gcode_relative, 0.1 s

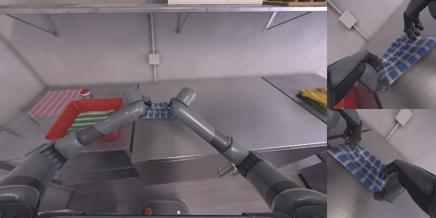R 592 -65 62, 0 0 -100, 99 14 0, 46, tips 17 15 123, 26 78 125, 6 78 124, -15 78 121. L 597 106 64, 0 1 -100, -99 15 0, 46, tips 17 -16 124, 26 -78 125, 6 -78 125, -15 -78 121. Base. Head 0 46. Camera 131 0 558, 70 0 -72, 0 -100 0

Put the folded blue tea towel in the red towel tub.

T1 G91 G1 X1.6 Y-0.2 Z-6.3 A0.0 B0.0 C0.0 S46.5
T2 G91 G1 X0.6 Y0.1 Z-6.2 A0.0 B0.0 C0.0 S45.8
